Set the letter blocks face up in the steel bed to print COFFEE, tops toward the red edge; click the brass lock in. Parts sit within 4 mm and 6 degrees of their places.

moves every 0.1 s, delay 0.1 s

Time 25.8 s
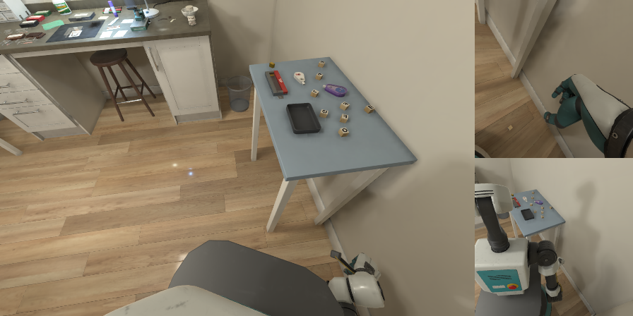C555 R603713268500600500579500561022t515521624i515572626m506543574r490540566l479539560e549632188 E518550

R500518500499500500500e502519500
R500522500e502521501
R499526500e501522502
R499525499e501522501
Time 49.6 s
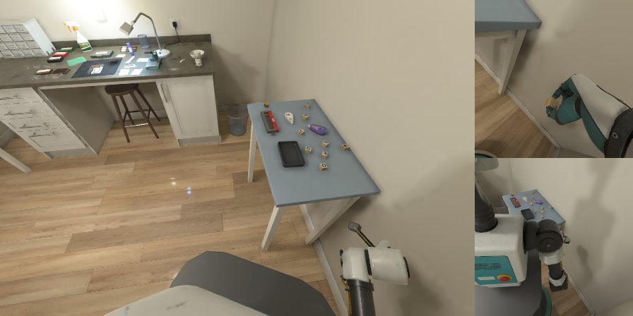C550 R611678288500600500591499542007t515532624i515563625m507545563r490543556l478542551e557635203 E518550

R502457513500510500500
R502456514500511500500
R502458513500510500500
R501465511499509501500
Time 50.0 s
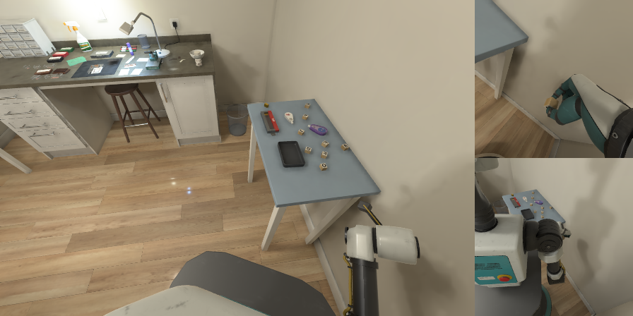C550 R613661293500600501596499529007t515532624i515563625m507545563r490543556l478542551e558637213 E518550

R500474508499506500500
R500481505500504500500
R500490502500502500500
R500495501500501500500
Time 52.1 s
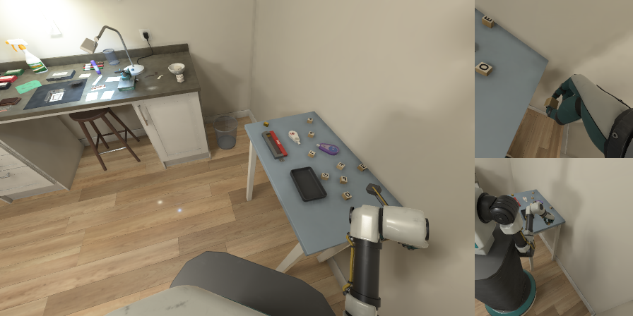C551 R613652296500600500598500521007t515532624i515563625m507545563r490543556l478542551e561637222 E518550

B545550476
B542546478
B537541480
B533536483
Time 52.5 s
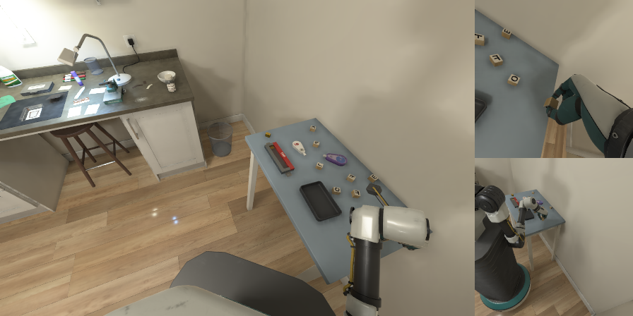C551 R614652296500600500598500521007t515532624i515563625m507545563r490543556l478542551e561637221 E518550

B528532485
B522525488
B516518491
B510511495
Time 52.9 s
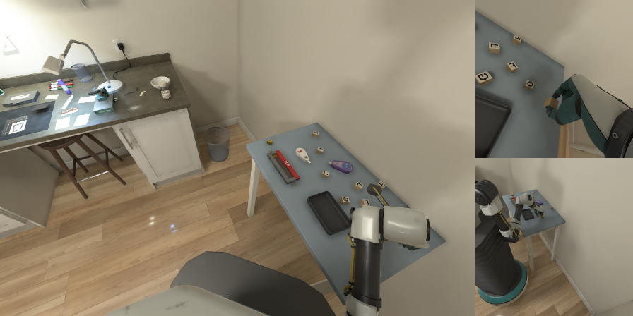C551 R614652295500600500598500521007t515532624i515563625m507545563r490543556l478542551e561637222 E518550

B504505498
hold
hold
hold
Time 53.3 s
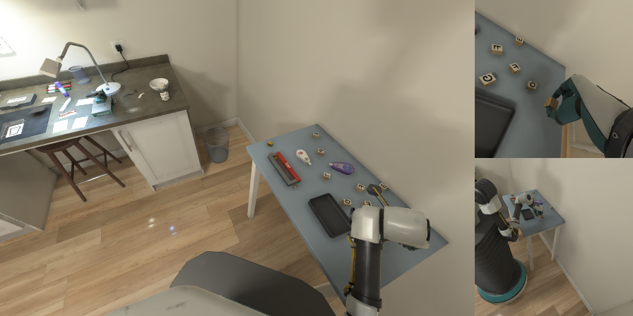C551 R613652296500600500598500521007t515532624i515563625m507545563r490543556l478542551e559637224 E518550

hold
hold
hold
hold
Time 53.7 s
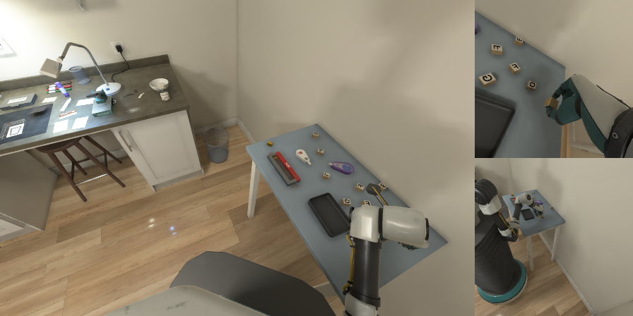C551 R613652296500600500598500521007t515532624i515563625m507545563r490543556l478542551e559637224 E518550

hold
R499504497499500500500
R499510495498500501500
R499517494498501502500
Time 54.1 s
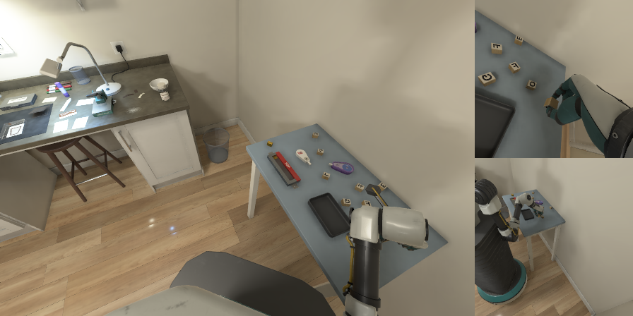C551 R613653295500600499598500521007t515532624i515563625m507545563r490543556l478542551e559637224 E518550

R500522494497501502500
R499524496497501501500
R499522498497501501500
R499516499
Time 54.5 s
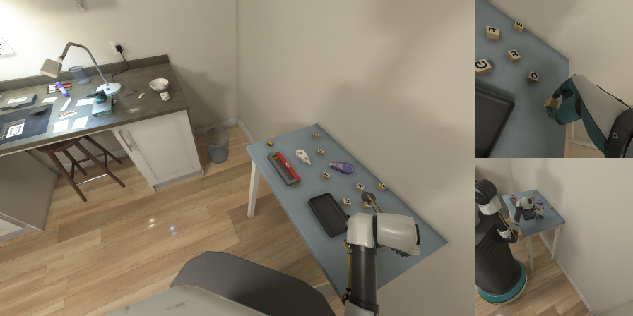C551 R613662293497600496598504519007t515532624i515563625m507545563r490543556l478542551e558637221 E518550

R499511500499500501500
R499507500
R499506500
R499504500
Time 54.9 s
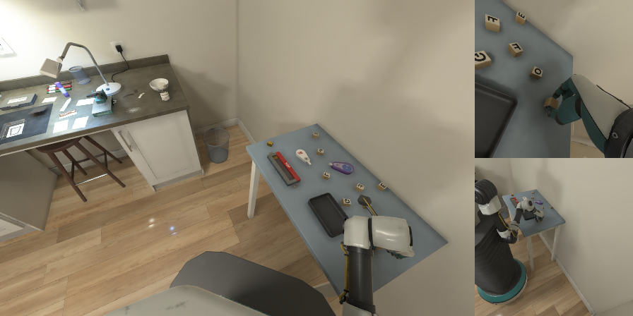C551 R613667293496600494598505519007t515532624i515563625m507545563r490543556l478542551e557637220 E518550

R499502501
R499500501
hold
hold
Rt502514496i503485495
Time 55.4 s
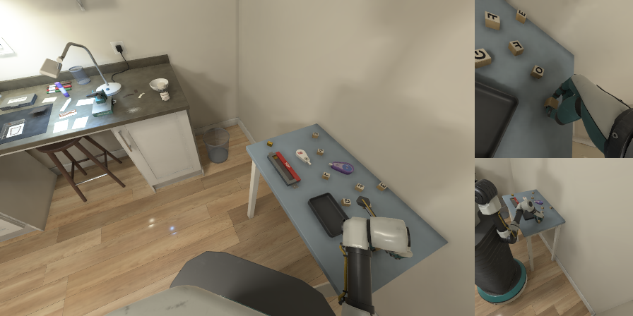C551 R613669293496600494598505519007t515532624i515563625m507545563r490543556l478542551e557638220 E518550

Rt501505499i501495499
Rt500499500i500501500
Rt500497500i500503500
Rt500495500i500505500
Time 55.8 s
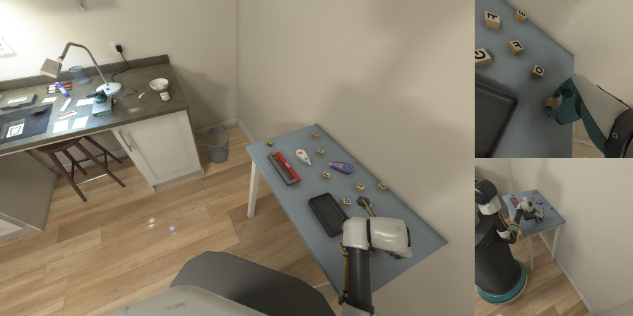C551 R613669293496600494598505519009t515531624i515565626m507545563r490543556l478542551e557638220 E518550

Rt500491500i500508500m500499505r500498503l501498502
Rt500493500i499505500m500498507r500499503l500499502
Rm500499508r500498507l500498505
R499497500m499500506r500500504
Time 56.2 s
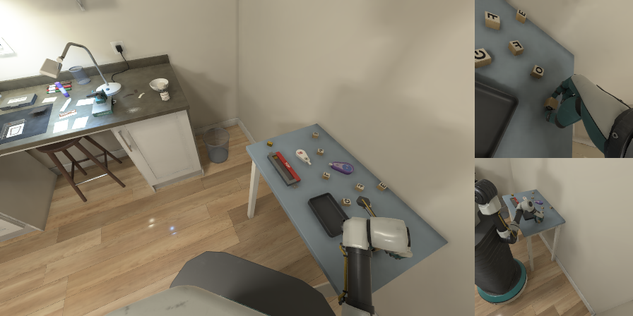C551 R613669293496600494598505519020t515522624i515572626m507543568r490542559l478541553e557638220 E518550

R499488500m499501504r500500504
R499478500m500500502r500500502l500500502
R499468501498496499500m500500502
R499466501496491499500i500499500r500500502l501500502
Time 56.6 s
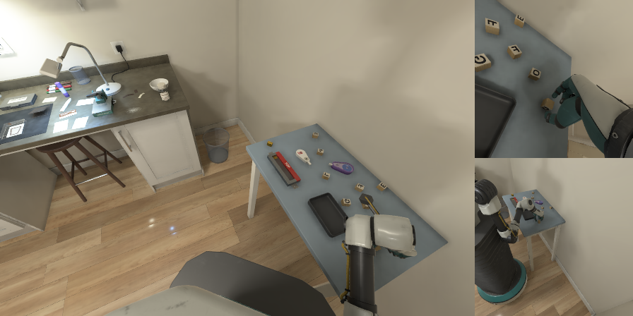C551 R613663293496600494598505519021t515522624i515572625m506543573r490541564l478539557e558637220 E518550

R499474502494486498500r500500502
R499486501492483497500r500499501
R498494502492482496500r500499501l500500501
R497497502493482496500
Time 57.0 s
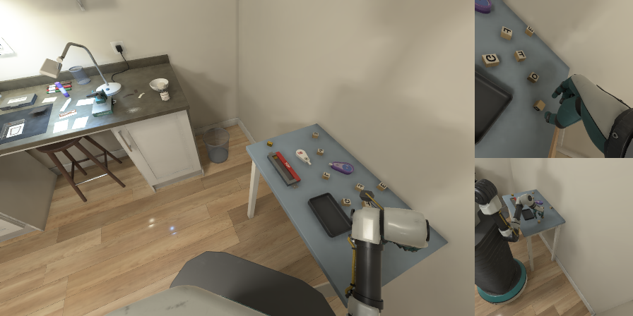C551 R613655293502599485592504538021t515522624i515572626m506543574r490541566l479539559e560637223 E518550

R497499501493481495500
R498500500493481495500
R498500500493482495500
R497499501494482494500
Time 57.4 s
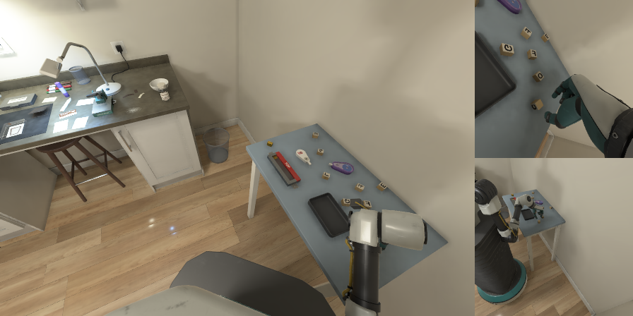C551 R613654293513596477579503561021t515522624i515572626m506543574r490540566l479539559e558637222 E518550

R497499501495482494500
R497499500495482493500
R497500500495482493500
R497500500496482493500
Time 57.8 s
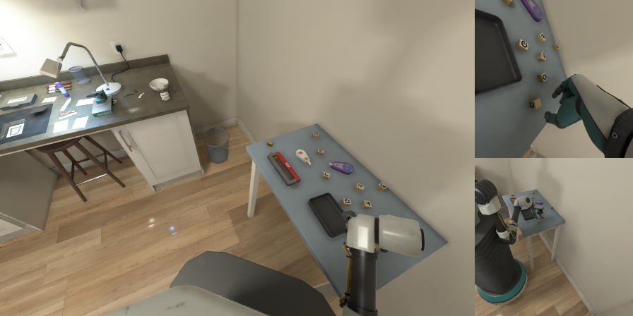C551 R613655293528593475562503579021t515522624i515572626m506543574r490540566l479539560e556638219 E518550

R497499500496482493500
R497499499497481492500
R497500499497481492500
R497499499498482492500
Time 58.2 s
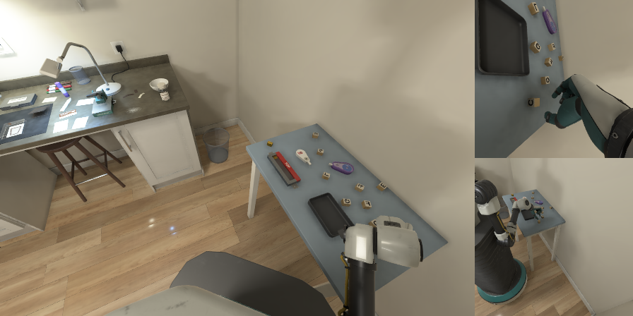C551 R613655293544588480539502592021t515522624i515572626m506543574r490540566l479539560e554638213 E518550

R498499499498482492500
R497500499499482492500
R498500499499482492500
R498500499500482492500
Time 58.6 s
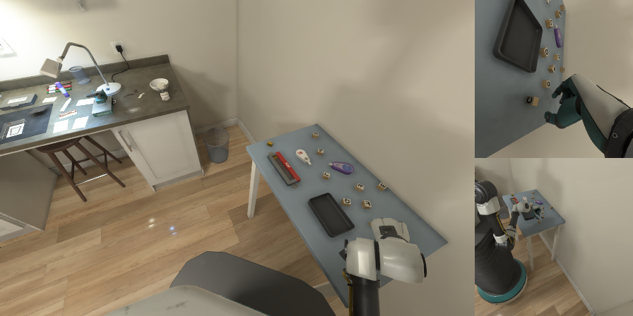C551 R612655293557581491515501599021t515522624i515572626m506543574r490540566l479539560e554636205 E518550

R498500499500482491500
R498502498501482491500
R498506499501483493500
R498510499501486494500
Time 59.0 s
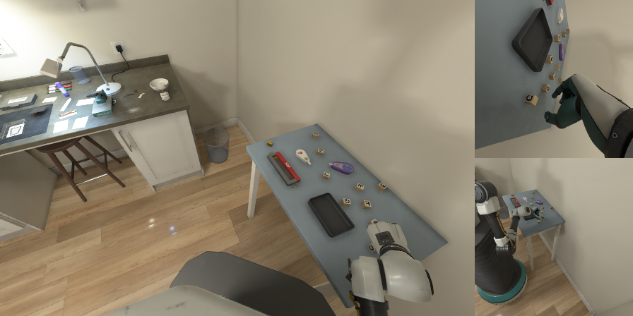C550 R612655292567574507490500599021t515522624i515572626m506543574r490540566l479539560e558632194 E518550

R499515500501492496500
R499515501501497499500
R499509501500499500500
R499503501
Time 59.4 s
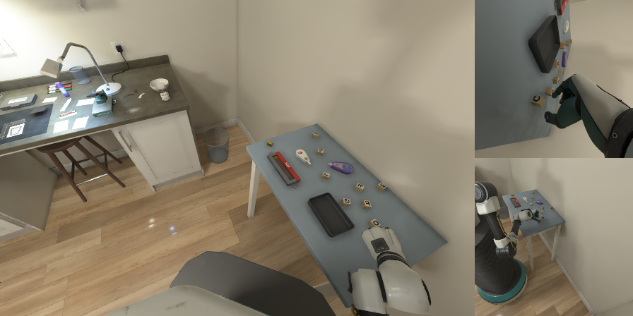C550 R612661293569571515479499598021t515522624i515572626m506543574r490540566l479539560e560630188 E518550

hold
hold
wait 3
R499498502
hold
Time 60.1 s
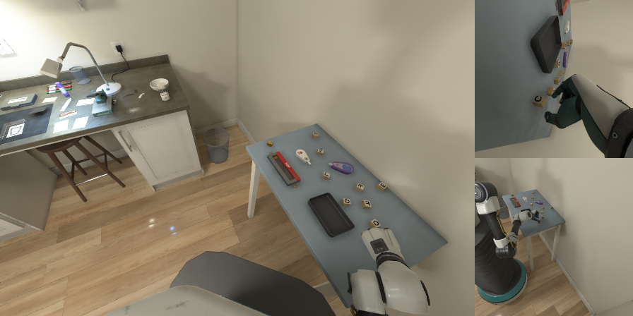C550 R612661292569571515479500598021t515522624i515572626m506543574r490540566l479539560e559630188 E518550

R499499502
hold
hold
hold
R499504502
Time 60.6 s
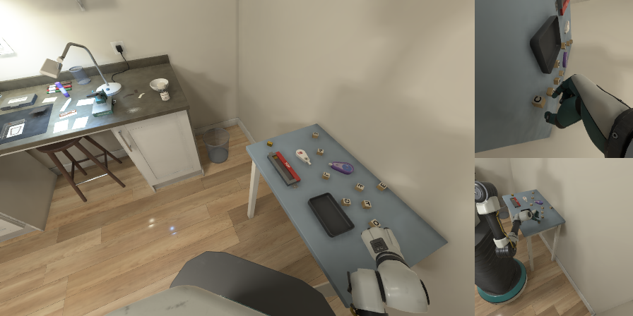C550 R612661293569571515479500598021t515522624i515572626m506543574r490540566l479539560e559630189 E518550

R499509502
R499513502
R500514501
R500513501
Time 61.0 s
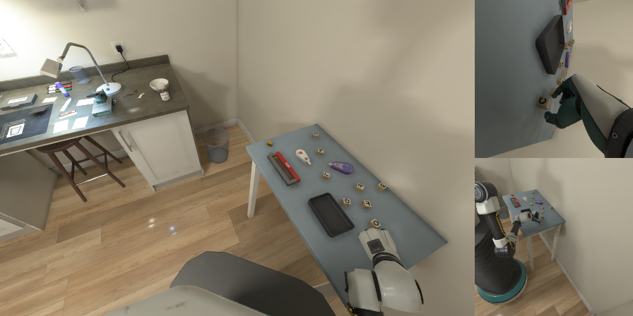C550 R612665293569571515479500598021t515522624i515572626m506543574r490540566l479539560e558631189 E518550

R499510501
R499505501
hold
hold
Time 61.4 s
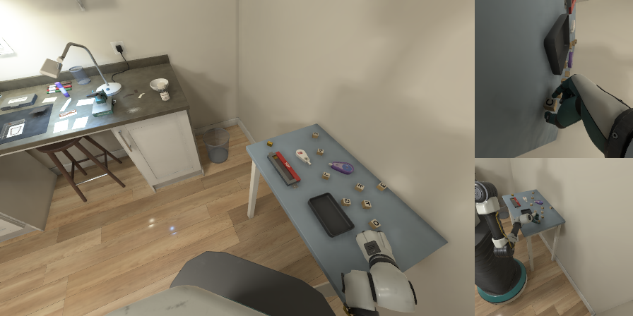C550 R612669293569571515479500598021t515522624i515572626m506543574r490540566l479539560e556631190 E518550

R499499501
hold
Rt500510500i500494500
hold
Rt500504500i500494500
Rt500503500i500494500
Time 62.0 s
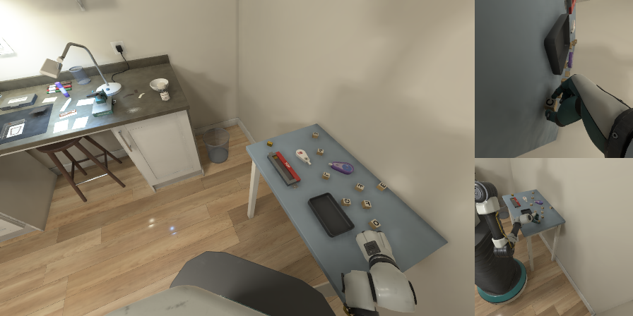C550 R612669293569571515479500598012t515529624i515568626m506543574r490540566l479539560e556631190 E518550

Rt501503499i501494498m500501500r500500499
Rt500503500i500496500
Rt501505498i501493498m500500499
Rt501512496i502486496m500500497r500500497l500500497
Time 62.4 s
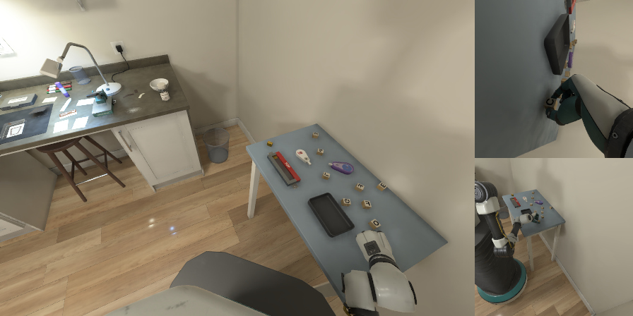C550 R612669293569571515479500598009t515530624i515564625m506544574r490540566l479539560e556631190 E518550

Rt502519494i504480493l501500497
Ri503481493m500500497r500500497
R499495501t502519494m500500497r500500497l501501498
R499488501500500501500m500500497l500500498
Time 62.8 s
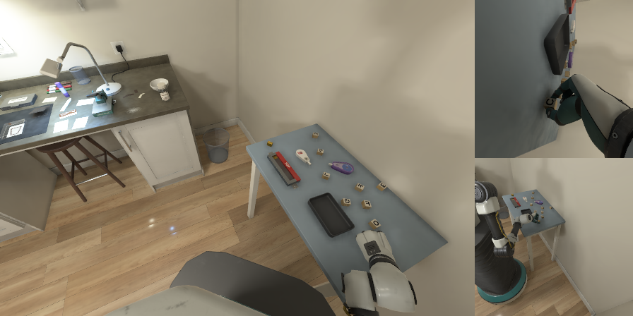C550 R612669293569571515479500598007t515531624i516562625m506544571r490540563l479539557e556631190 E518550

R500485501499500505500m500500497r500500497l500500498
R502489501498500510500m500500497r500500497l500500498
R503495502497500515500
R503497502496500518500m500500497r499501498l500501498
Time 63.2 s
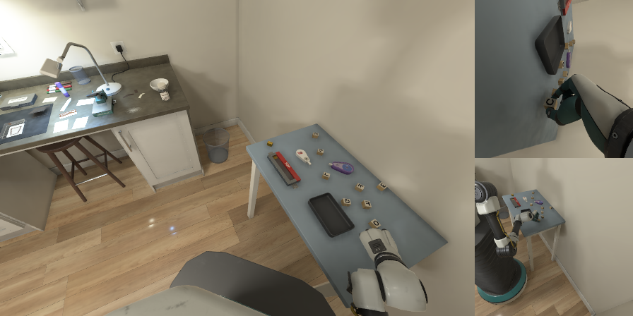C550 R613665293564575514479499598007t515531624i515562625m506544567r491540559l479540554e562630189 E518550

R502497502496500519500
R502497502496500519500m500500497l500501498
R502498502496500519500m500501498r500501499
R502498501496500519500
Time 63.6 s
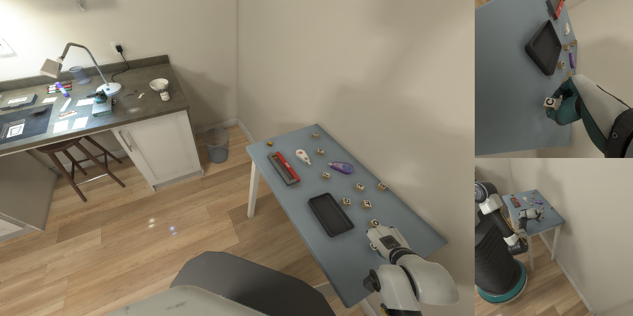C550 R613665293543590510479499598007t515531624i515562625m507544564r490541557l478541552e580622189 E518550

R502498501496500519500
R503498502496500519500r500501499
R503498502496500519500
R503498502496500519500
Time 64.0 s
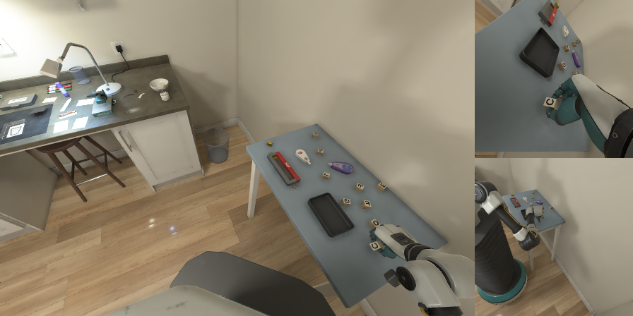C550 R613665293518598504479500598008t515531624i515562625m507545563r490542557l478541551e596611190 E518550

R502498501496500519500
R502498501496500519500
R502499501496500519500
R503499502496500519500
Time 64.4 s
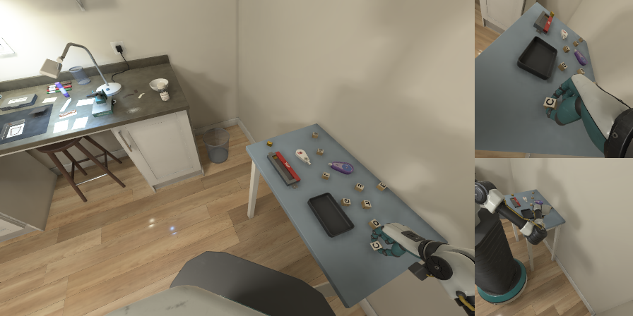C550 R613665293492600498479500598008t515531624i515562625m507545563r490542556l478541551e606603194 E518550

R502500501496500519500
R502500501496500519500
R502500501497500519500
R502499501497500519500
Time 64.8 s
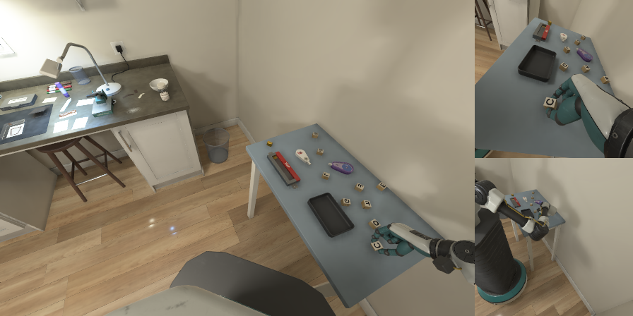C550 R614665293466594493480500598008t515531624i515562625m507545563r490542556l478541551e608604201 E518550

R502500501496500519500
R502500501496500519500
R501502501496500517500
R501504501497500514500
